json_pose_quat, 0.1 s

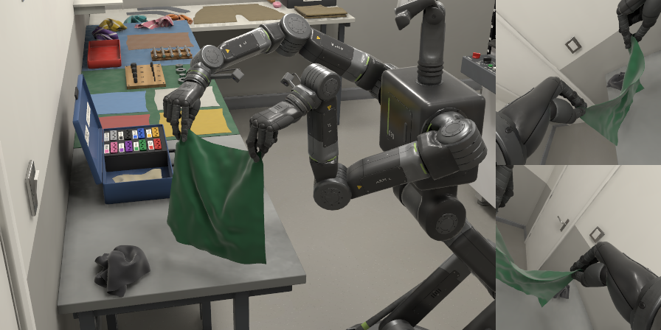R 669 32 1166, 23 33 -91, 53 75 41, 0, tips 16 43 124, 24 52 126, 5 44 124, -10 43 56, -22 42 51. L 514 184 1166, 29 9 -95, -91 -29 -31, 0, tips 15 -40 125, 25 -48 125, 8 -50 127, -10 -43 56, -22 -42 51. Base. Camera 801 1523 1808, -18 -88 -44, -98 20 -1
{"right": {"position": [0.669, 0.032, 1.166], "rotation": [0.062, 0.295, 0.932, 0.199], "gripper": 0.000, "thumb": [0.016, 0.043, 0.124], "index": [0.024, 0.052, 0.126], "middle": [0.005, 0.044, 0.124], "ring": [-0.010, 0.043, 0.056], "little": [-0.022, 0.042, 0.051]}, "left": {"position": [0.514, 0.184, 1.166], "rotation": [0.124, -0.798, 0.582, -0.093], "gripper": 0.000, "thumb": [0.015, -0.040, 0.125], "index": [0.025, -0.048, 0.125], "middle": [0.008, -0.050, 0.127], "ring": [-0.010, -0.043, 0.056], "little": [-0.022, -0.042, 0.051]}, "base": [0.000, 0.000, 0.000]}

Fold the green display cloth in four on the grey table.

{"right": {"position": [0.664, 0.025, 1.169], "rotation": [0.063, 0.295, 0.931, 0.203], "thumb": [0.017, 0.063, 0.116], "index": [0.020, 0.038, 0.121], "middle": [0.005, 0.038, 0.121]}, "left": {"position": [0.509, 0.176, 1.170], "rotation": [0.129, -0.797, 0.582, -0.093], "thumb": [0.017, -0.060, 0.117], "index": [0.021, -0.039, 0.121], "middle": [0.005, -0.038, 0.120], "ring": [-0.011, -0.042, 0.056]}, "base": [-0.001, -0.002, 0.000]}
